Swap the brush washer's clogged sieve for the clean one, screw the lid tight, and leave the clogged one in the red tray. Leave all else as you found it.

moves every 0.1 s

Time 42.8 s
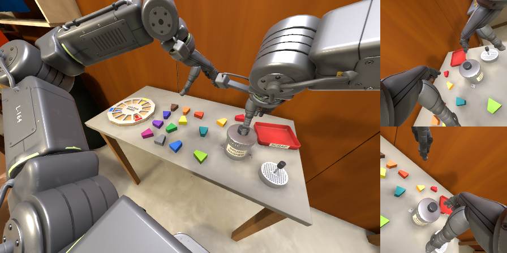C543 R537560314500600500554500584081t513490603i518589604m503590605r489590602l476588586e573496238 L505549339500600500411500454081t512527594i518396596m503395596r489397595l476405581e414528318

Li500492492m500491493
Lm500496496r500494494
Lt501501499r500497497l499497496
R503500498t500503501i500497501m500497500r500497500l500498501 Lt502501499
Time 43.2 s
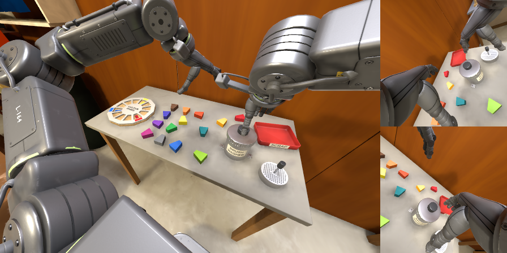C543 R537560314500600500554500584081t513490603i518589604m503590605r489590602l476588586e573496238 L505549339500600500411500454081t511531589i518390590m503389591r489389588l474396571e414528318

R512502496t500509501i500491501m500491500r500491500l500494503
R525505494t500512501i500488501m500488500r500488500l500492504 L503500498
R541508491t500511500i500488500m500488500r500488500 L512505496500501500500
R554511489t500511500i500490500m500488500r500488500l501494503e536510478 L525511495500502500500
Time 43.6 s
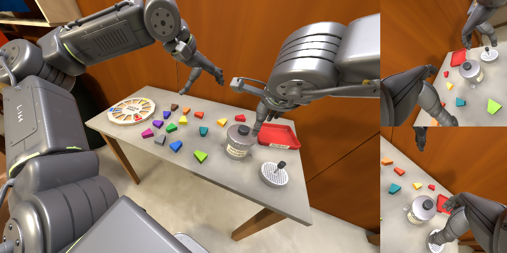C543 R543561313500600500554500584064t513501605i518577606m503578605r490578602l476581589e578498236 L506550339500600500411500454081t512531589i518390590m503389591r489389588l474396572e415528318

R562514487t500512500i500489500m500488500r500488500l501491502e540513474 L540518493500504500500
R566515486t500513500i500489500m500488500r500488500l500487502e540516471 L551523491500505500500
R568515485t500505500i500499500m500499500r500495500l500491501e540519469 L559527490501506500500
R568515485t501520497i500491499m500495499r500495500l500493500e538521468 L562529489501506500500
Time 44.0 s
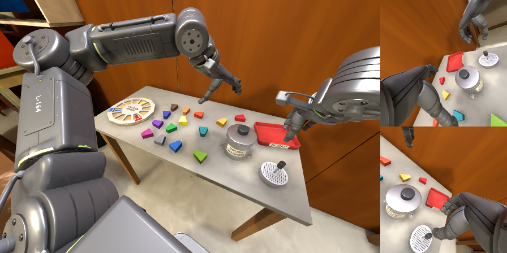C543 R564566309500600500554500584039t513514605i518565606m503566605r490565602l477568592e591502226 L521557337500600500409500459081t512532589i518390590m503389591r489389588l474396571e425524323

R568515485t500502500i500496500m500496500l500498500e538526468 L564531489501506500500
R568515485t500502500i500497500m500498500l500497500e540534469 L563534489500506499500
R568515486t501515496i500489498m500493499l500498500e539539470 L554542490500506499500
R567515486t500497500i500500499m500499500e536543471 L542550492500506499500
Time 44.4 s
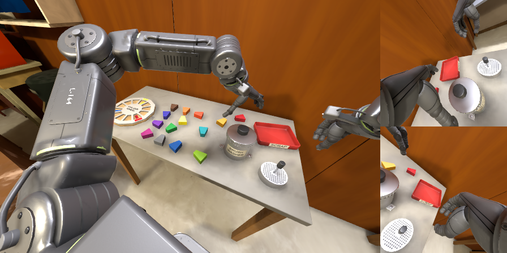C543 R586571304499600500553500584028t513521604i518560605m503563605r490562602l477565592e603512216 L541568334499600500406499465081t512532589i518390590m503389591r489389588l474396571e443523327

R561513487i500501500e528538473 L525555495500505499500
R553511488e520530477 L511553497500504499500
R540508491 L503543498
R528506494 L499531499
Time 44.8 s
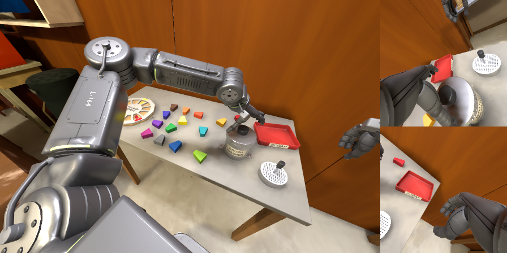C543 R605575300499600500554500584032t513517604i518561605m503562605r490562602l477564592e611523207 L547586333500600500405500470081t512532589i518390590m503389591r489389588l474396571e450528330

R515503496e506511495 L499518499
R507501498
hold
hold
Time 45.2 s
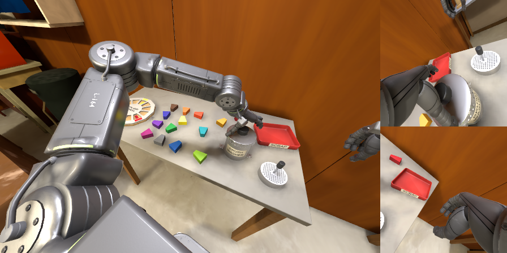C543 R609576300500600500554500584032t513517604i518561605m503562605r490562602l477564592e612526206 L547589333500600500405500470081t512532589i518390590m503389591r489389588l474396571e451530331

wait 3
R498499499 L498499500
R498498499
L498499500
hold
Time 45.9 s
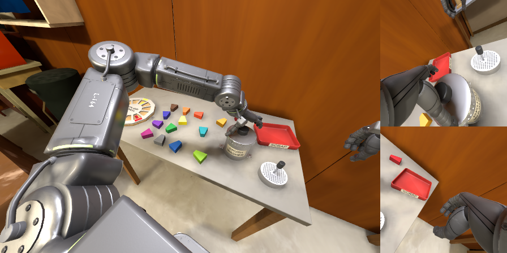C543 R608576300500600500554500584032t513517604i518561605m503562605r490562602l477564592e612526206 L547589333500600500405500470081t512532589i518390590m503389591r489389588l474395571e451530331

hold
L499500500t500499501i500501501m500501501l501501501
L498506500t500495504i500505504m500505504r500505504l502505505
L498511500
L498513500i500505504m500505504r500505504l501505505
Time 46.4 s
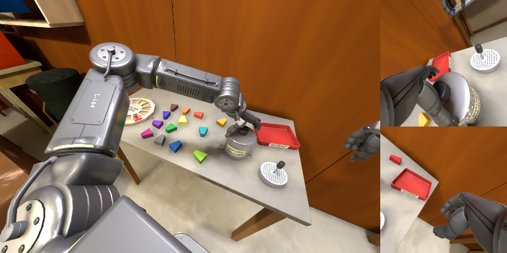C543 R608576300500600500554500584032t513517604i518561605m503562605r490562602l477564592e612526206 L547592333500600500405500470081t513528592i518395594m503393594r489393591l476402578e451531332

L498511500t500498502i500505504m500505504r500505504l500505504
Li500505504m500505504r500505504l500505504
Lt500498502i500506504m500505504r500505504l500506504
Lt500497502m500505503r500505503l500507505
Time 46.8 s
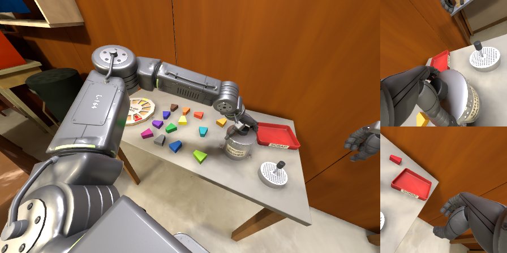C543 R608576300500600500554500584032t513517604i518561605m503562605r490562602l477564592e612526206 L546594333500600500405500470081t513525595i517399597m503399599r489399596l477411585e451532332

Lt500496503i500501500m500505503r500505503l499506504
Lt500495503m500501501r500505503l499504503
Lt500495503m500500499r500504503l500504502
Lt500492504i500504502m500503501r500503502l500496498
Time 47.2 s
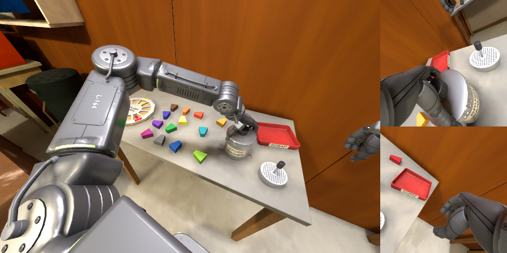C543 R608576300500600500554500584032t513517604i518561605m503562605r490562602l477564592e612526206 L546594333500600500405500470081t513520598i518398596m503399599r489404599l476416588e451532332

L499500499t501480506i500513505m500510502l500492495
Lt502464507i500522507m500515504r500507502
Lt502458506i499524507m500516503r500508502
Lt502458505i499525507m500517504l500500499
Lm500517504r501506502l500501501
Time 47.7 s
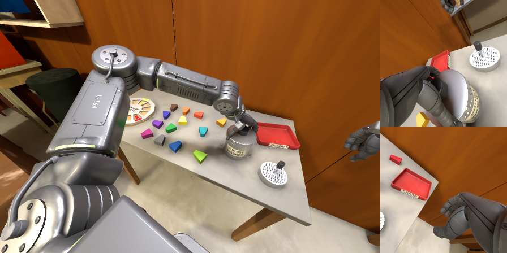C543 R608576300500600500554500584032t513517604i518561605m503562605r490562602l477564592e612526206 L546594333500600500405500470081t513518599i517401598m503401600r489406599l476409583e451532332

Lr501505502
Lt501458505
L499501499500497500500
L499501500500493500500
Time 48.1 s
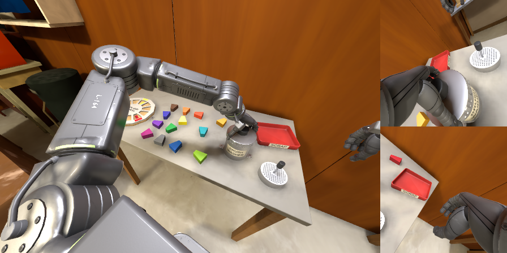C543 R608576300500600500554500584032t513517604i518561605m503562605r490562602l477564592e612526206 L546593333500600500405500469081t512517600i517401598m503401600r489405599l476409584e451532332

L499501500501489500500
L499501501501487500500i499525507m501518503r501507502e506494498
L499501502501486500500
L498501503500486499500t508459505m498518503
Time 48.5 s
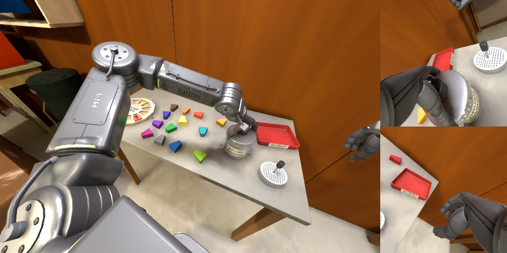C543 R608576300500600500554500584032t513517604i518561605m503562605r490562602l477564592e612526206 L547593333499600500409500458081t505517599i521402598m506401600r491404599l476409584e452531332

L498501503500486499500t512459505r499509503
L498502502500486499500t515460505i494524506m496518503
L498502502500485500500t517460505
L498502502500483500500t520460505i492525506r499509503
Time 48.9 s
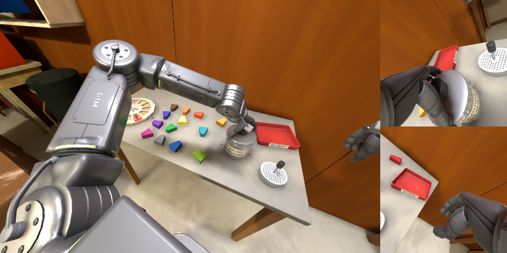C543 R608576300500600500554500584032t513517604i518561605m503562605r490562602l477564592e612526206 L546593333500600500414500448081t503517599i523402598m506402601r491404599l476409584e453530331

L498502502500477500500t523460505i491525506m496518503r498509503e514493497
L498502502500469500500t525460504m495518503
L499502501500460500500
L499502501500452500500t522460503i491526506
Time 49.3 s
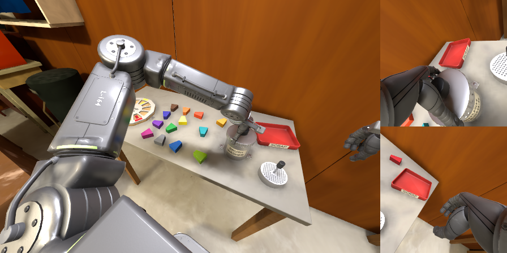C543 R608576300500600500554500584032t513517604i518561605m503562605r490562602l477564592e613526206 L546593334500600500434499425081t520517600i517401598m500403601r487407600l476409584e458528330

L500502500501456500500e536491492
L501502499501471500500t503461503i498527507m504514502r502504501
Lt495461504i501527507r503503501
Lt490462504m507514502r503498500
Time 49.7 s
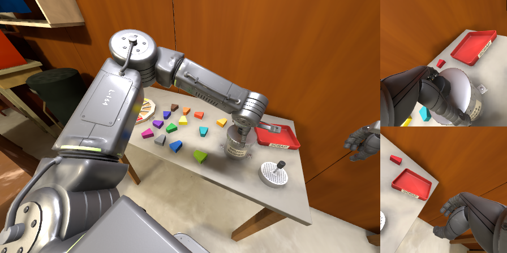C543 R609575300500600500554500584032t513517604i518561605m503562605r490562602l477564592e613526206 L546593334500600500460500408081t527516600i513401597m498404601r487408601l476410584e466525329

Lt488462504i502528507r504504501
Lt487461504m507514502
L502502500t493469505i501521507m503511503r502505501
L503501499t500490503i499507503m501504501r500502501e505497498
